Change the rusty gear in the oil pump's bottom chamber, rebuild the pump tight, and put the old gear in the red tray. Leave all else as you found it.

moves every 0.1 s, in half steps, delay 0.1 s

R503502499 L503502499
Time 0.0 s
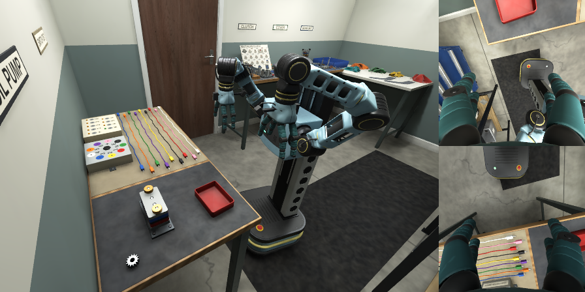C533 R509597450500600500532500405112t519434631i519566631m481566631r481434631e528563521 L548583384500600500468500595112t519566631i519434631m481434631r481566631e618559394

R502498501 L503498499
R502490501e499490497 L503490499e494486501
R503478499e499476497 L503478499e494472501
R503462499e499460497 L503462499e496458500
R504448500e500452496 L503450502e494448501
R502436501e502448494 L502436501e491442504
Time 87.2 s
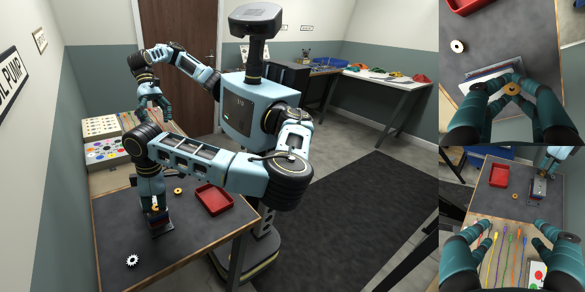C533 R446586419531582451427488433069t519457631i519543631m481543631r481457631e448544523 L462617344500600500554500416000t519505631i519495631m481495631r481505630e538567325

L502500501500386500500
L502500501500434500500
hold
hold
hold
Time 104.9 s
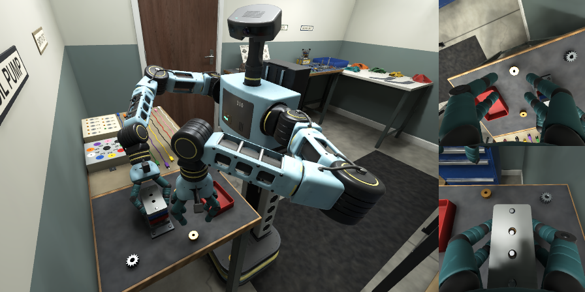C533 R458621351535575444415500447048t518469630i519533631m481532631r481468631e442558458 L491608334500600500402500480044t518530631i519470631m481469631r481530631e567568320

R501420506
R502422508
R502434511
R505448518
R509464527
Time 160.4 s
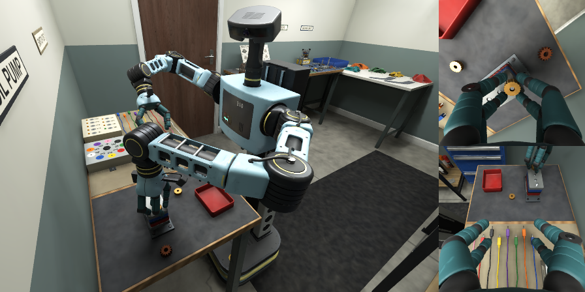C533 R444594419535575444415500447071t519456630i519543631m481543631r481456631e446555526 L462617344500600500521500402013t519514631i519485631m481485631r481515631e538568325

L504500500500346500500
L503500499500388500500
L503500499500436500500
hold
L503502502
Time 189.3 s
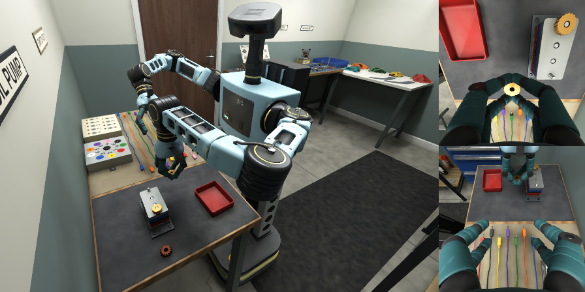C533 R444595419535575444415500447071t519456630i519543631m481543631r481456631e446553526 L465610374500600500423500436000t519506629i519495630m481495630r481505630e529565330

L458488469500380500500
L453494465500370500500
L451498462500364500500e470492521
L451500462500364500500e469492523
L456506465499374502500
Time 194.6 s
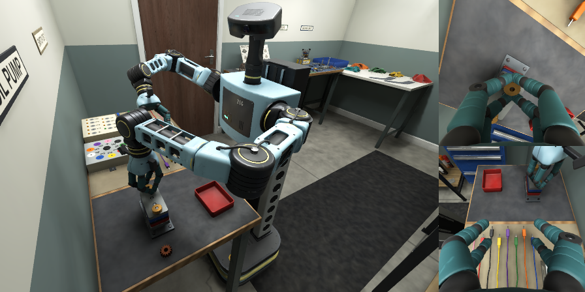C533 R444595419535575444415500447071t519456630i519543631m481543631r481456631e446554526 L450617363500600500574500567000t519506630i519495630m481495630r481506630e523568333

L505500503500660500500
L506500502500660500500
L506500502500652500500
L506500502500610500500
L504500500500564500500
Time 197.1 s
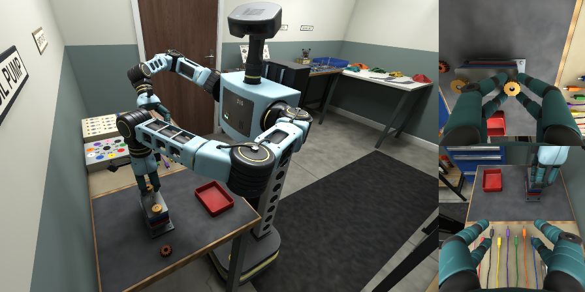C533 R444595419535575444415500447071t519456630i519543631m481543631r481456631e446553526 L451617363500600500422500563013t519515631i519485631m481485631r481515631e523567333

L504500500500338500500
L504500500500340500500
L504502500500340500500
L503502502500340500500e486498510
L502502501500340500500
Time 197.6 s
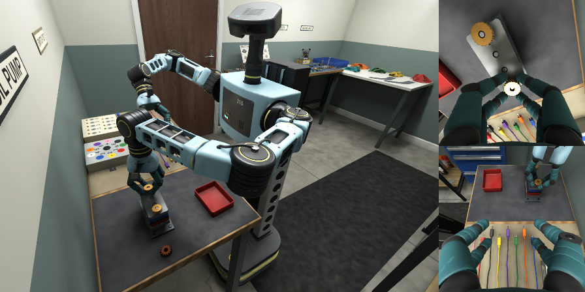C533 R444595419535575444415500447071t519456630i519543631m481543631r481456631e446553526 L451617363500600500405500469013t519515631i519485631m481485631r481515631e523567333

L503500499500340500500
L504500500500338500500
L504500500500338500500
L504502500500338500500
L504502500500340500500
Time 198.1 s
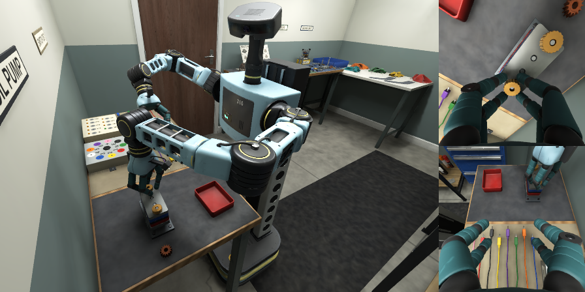C533 R444595419535575444415500447071t519456630i519543631m481543631r481456631e446554526 L451617363500600500496500400013t519515631i519485631m481485631r481515631e523566333

L504502500500340500500
L504500500502348501500e490498508
L504500500502388501500
hold
L503500502500472500500
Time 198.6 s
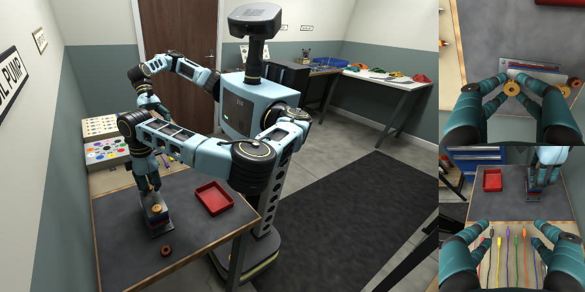C533 R444595419535575444415500447071t519456630i519543631m481543631r481456631e446554526 L451617363500600500568500427013t519515631i519485631m481485631r481515631e523565333

hold
hold
hold
hold
Lt500496500i500504500m500505500r500495500
L504502500502502501500
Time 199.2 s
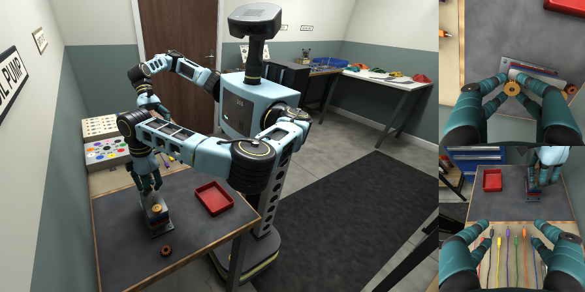C533 R444595419535575444415500447071t519456630i519543631m481543631r481456631e446554526 L451617363500600500571500430012t519514631i519486631m481486631r481514631e523565333

Lt500495500i500504500m500505500
L504502500500502500500t500495500i500505500m500505500r500495500
L504500500500504500500t500495500m500505500r500495500
L504500500500516500500t500495500i500505500m500506500r500501500
L503500502500556500500t500496500i500505500r500501500
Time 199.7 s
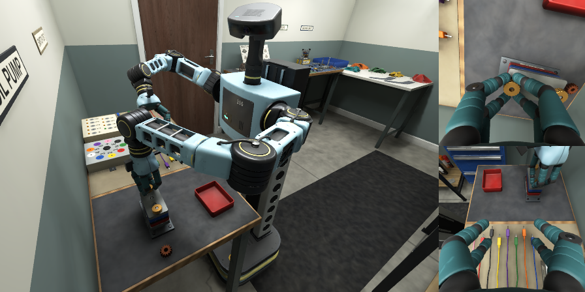C533 R444595419535575444415500447071t519456630i519543631m481543631r481456631e446554526 L451617363500600500567500426000t519507631i519492631m481492632r481510632e523565333

L503502502500602500500t500497499i500505498m500507497r500493498
L504502500500636500500t500491495i500514493m500515492r500482493
L504502500500652500500t500485492i500522487m500522487r500474487
L504500500500658500500t499484492i500524486m500523486r500475486
L504500500500660500500m500523486
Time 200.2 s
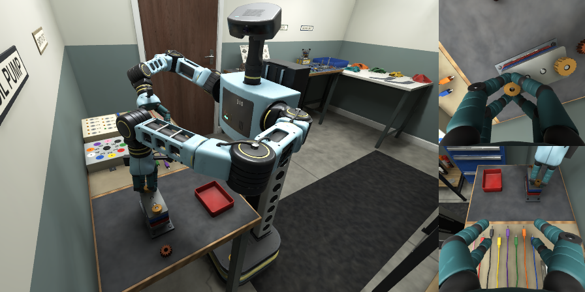C533 R444595419535575444415500447071t519456630i519543631m481543631r481456631e446554526 L450617363500600500491500400000t519504630i519493631m481495631r481506631e523566333

L504500500499662502500t499486492
L504500500499662502500
L504500500499662502500
L504500500500662500500
L504500500500662500500
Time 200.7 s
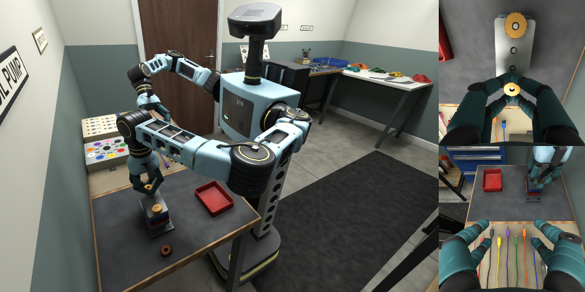C533 R444595419535575444415500447071t519456630i519543631m481543631r481456631e446554526 L451617363500600500407500464000t519504630i519493631m481496631r481506631e523567333

L504500500500662500500e486498510
L504500500499662502500
L504500500499662502500
L504500500500662500500
L503500502500662500500
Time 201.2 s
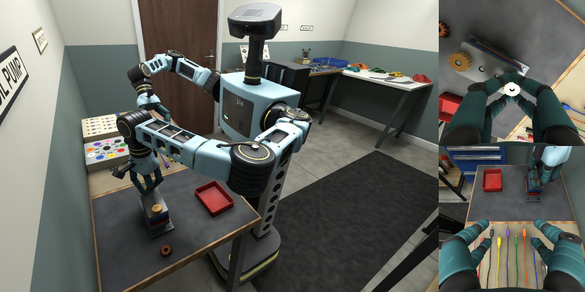C533 R444595419535575444415500447071t519456630i519543631m481543631r481456631e446554526 L451617363500600500434500575000t519504630i519493631m481496631r481506631e523567333

L503500502500662500500
L503500502502662501500
L504500500502662501500
L504500500500660500500
L503500502500660500500
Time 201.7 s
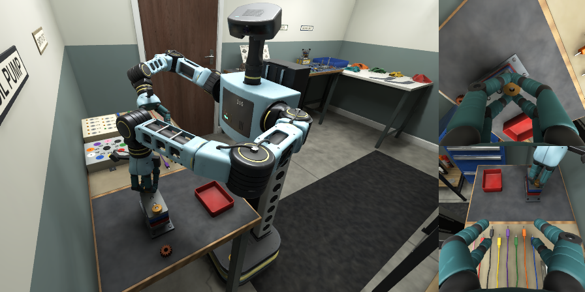C533 R444595419535575444415500447071t519456630i519543631m481543631r481456631e446554526 L451617363500600500527500596000t519504630i519493631m481496631r481506631e523568333

L503500502500662500500
L503500502500662500500
L504500500500662500500
L504500500500662500500
L504500500500654500500
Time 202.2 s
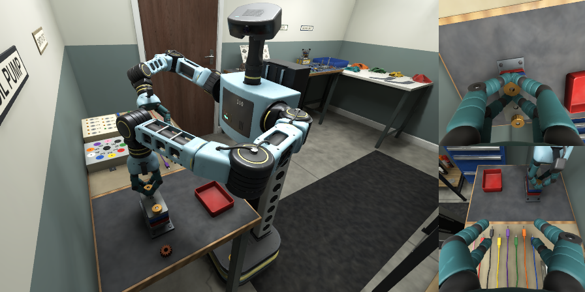C533 R444595419535575444415500447071t519456630i519543631m481543631r481456631e446554526 L450617363500600500598500519000t519504630i519493631m481496631r481506631e523568333

L504500500500612500500
L504500500500564500500
hold
Lt499491495i500517491m500516491r500483491
hold
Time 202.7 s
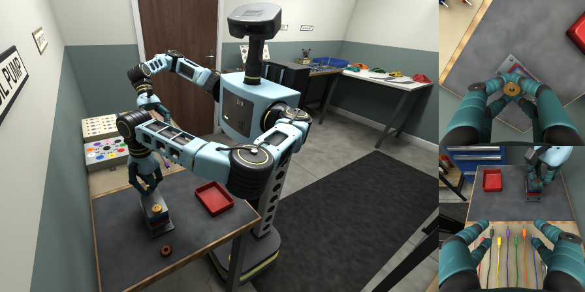C533 R444595419535575444415500447071t519456630i519543631m481543631r481456631e446554526 L450617363500600500595500470000t519504630i519493631m481495631r481506631e523569333

hold
L506500502500496500500
L506500502500482500500t499495497i500511494m500510494r500489494
L504500500502442501500t499504500i500501498m500499498r500500498
L504500500502398501500t499510501i500493500m500491500r500508500e487500509
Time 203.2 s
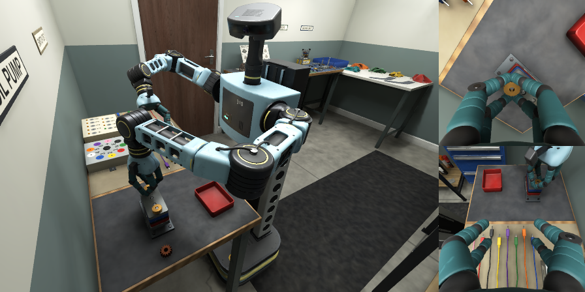C533 R444595419535575444415500447071t519456630i519543631m481543631r481456631e446554526 L450617363500600500598500479000t519505630i519493630m481494631r481506630e523569333

L504500500500364500500i500492500m500491500
L504500500500348500500t500508501i500492501m500492501r500508501
L503500502500342500500
L503500502500340500500t500501500m500499500r500502500
L504500500500338500500i500500501
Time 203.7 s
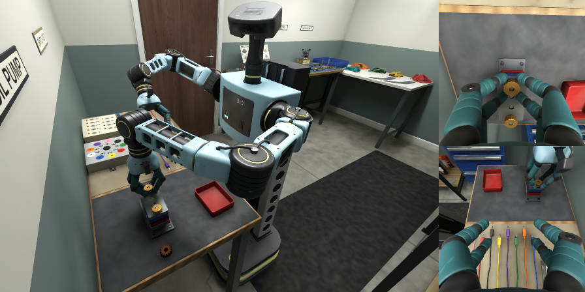C533 R444595419535575444415500447071t519456630i519543631m481543631r481456631e446553526 L450617363500600500571500571014t519516631i519485631m481485631r481515631e523568333

L504502500500338500500t500499500
L504502500500338500500i500501500e490500508
L504502500500340500500
L504500500500340500500
L503500502500340500500
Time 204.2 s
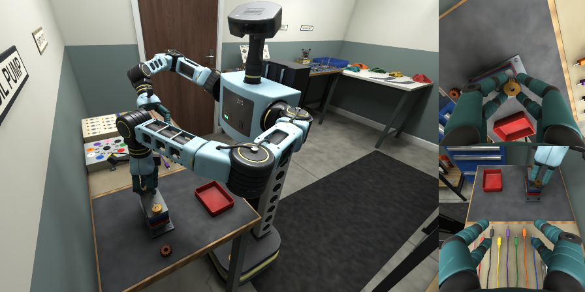C533 R444595419535575444415500447071t519456630i519543631m481543631r481456631e446553526 L451617363500600500468500595013t518515631i519486631m481485631r481515631e523568333

L503500502500338500500
L503500502500338500500
L504502500500338500500
L504502500500338500500e490500508
L504502500500340500500
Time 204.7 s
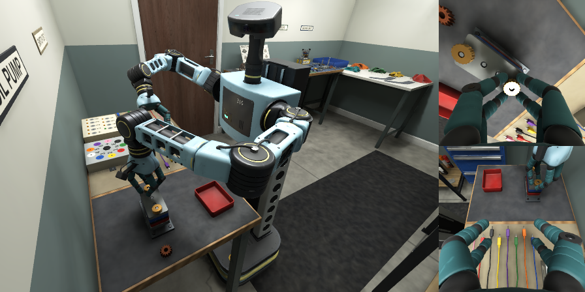C533 R444595419535575444415500447071t519456630i519543631m481543631r481456631e446553526 L451617363500600500400500502013t519515631i519486631m481485631r481515631e523567333

L504500500500340500500
L504500500500340500500
L504500500500338500500
L503500502500338500500
L503500502501338498500
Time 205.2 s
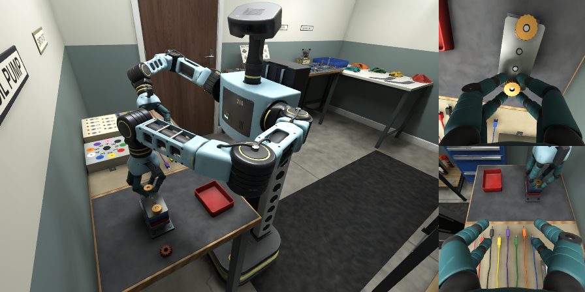C533 R444595419535575444415500447071t519456630i519543631m481543631r481456631e446553526 L451617363499600500443500418013t519515631i519486631m481485631r481515631e523567333

L503502502501340498500e485494512
L504502500500340500500
L504502500500340500500
L504500500500346500500
L504500500502388501500
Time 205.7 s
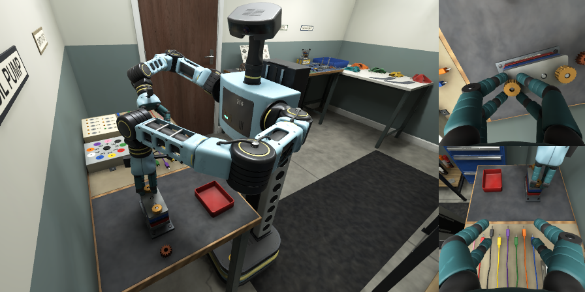C533 R444595419535575444415500447071t519456630i519543631m481543631r481456631e446554526 L451617363500600500547500412013t519515631i519486631m481485631r481515631e523565333

L503500499500436500500
hold
hold
hold
hold
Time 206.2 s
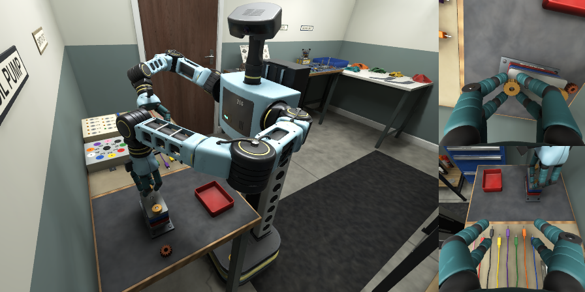C533 R444595419535575444415500447071t519456630i519543631m481543631r481456631e446554526 L450617363500600500570500429013t519515631i519486631m481485631r481515631e523565333

Lt500495500i500505500m500504500r500496500
hold
Lt500495500i500505500m500504500r500496500
L504502500502502501500t500495500i500505500m500504500r500496500
L504502500502504501500t500495500i500505500m500504500r500496500
L504502500500516500500t500495500i500506500m500504500r500496500
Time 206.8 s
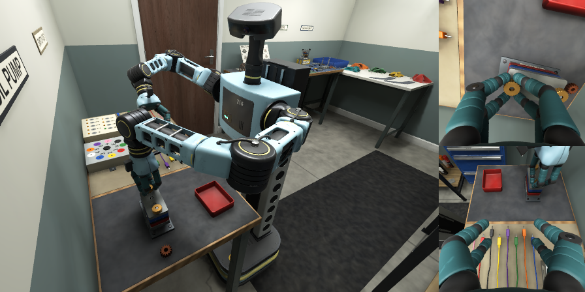C533 R444595419535575444415500447071t519456630i519543631m481543631r481456631e446554526 L451617363500600500569500428000t519508631i519491631m481490631r481510631e523565333

L503502502500556500500m500505500r500495500
L503502502500600500500m500505500r500495500
L503502502500634500500t500493497i500511495m500509496r500491496
L504502500500652500500t500487493i500520489m500516491r500483491
L504502500499658502500t500485492i500524487m500520489r500479488
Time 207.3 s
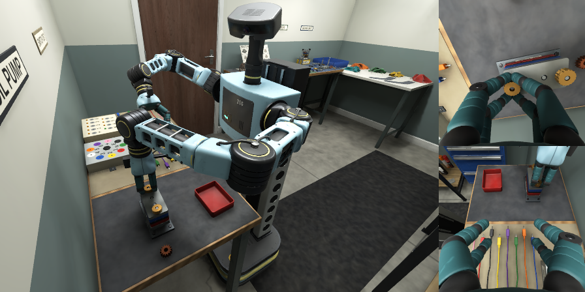C533 R444595419535575444415500447071t519456630i519543631m481543631r481456631e446554526 L450617363500600500502500400000t519505631i519494632m481495630r481507631e523566333

L504500500499660502500t500483491i500526484m500522487r500476486
L504500500499660502500
L504500500500662500500
L504500500500662500500
L504500500500662500500
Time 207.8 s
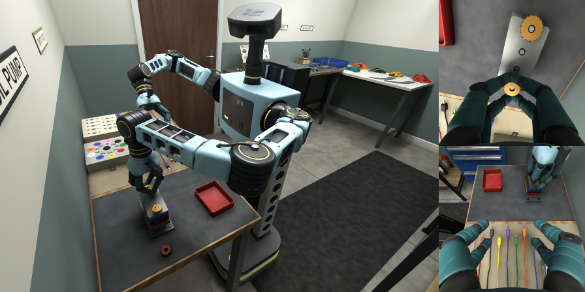C533 R444595419535575444415500447071t519456630i519543631m481543631r481456631e446554526 L451617363500600500411500454000t520504631i519494632m481496630r481506631e523567333

L504500500500662500500
L504500500499662502500
L504500500499660502500
L504500500500660500500
L504500500500660500500
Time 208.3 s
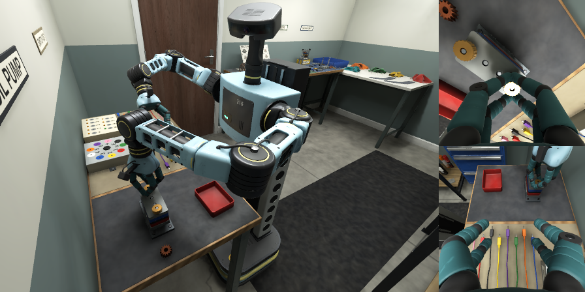C533 R444595419535575444415500447071t519456630i519543631m481543631r481456631e446554526 L451617363500600500419500558000t520504631i519494632m481496630r481506631e523568333

L503500502500662500500
L503500502502662501500
L503500502500662500500e486498510
L503500502500662500500
L503500502500662500500
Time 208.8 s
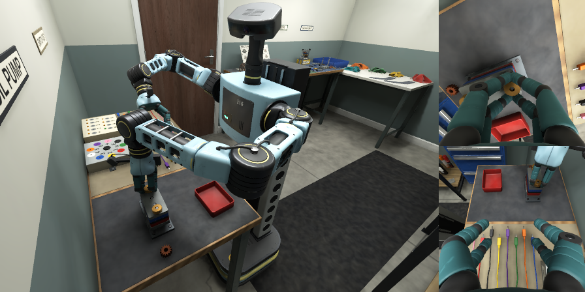C533 R444595419535575444415500447071t519456630i519543631m481543631r481456631e446554526 L451617363500600500505500600000t520504631i519494632m481496630r481506631e523567333

L503500502500662500500
L503500502500660500500
L503500502500660500500
L503500502500660500500
L504500500500662500500
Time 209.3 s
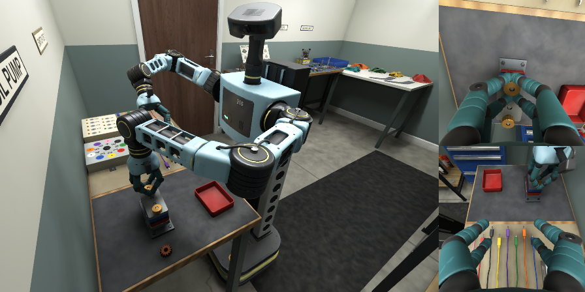C533 R444595419535575444415500447071t519456630i519543631m481543631r481456631e446554526 L450617363500600500595500530000t520504631i519494632m481496630r481506631e523568333

L504500500500654500500
L506500502500612500500
L506500502500564500500
hold
hold
